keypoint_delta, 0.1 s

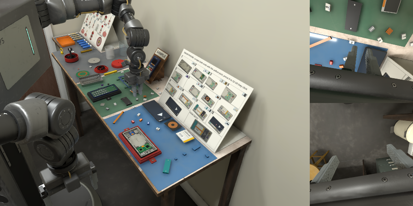R -217 619 414, 0 100 0, 81 0 59, 110. L -83 722 1055, 0 100 -1, 84 1 54, 20. Base. Camera 797, 0 60 80, 100 0 0

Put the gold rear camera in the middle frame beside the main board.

R500500500 L496500563500501501500501501
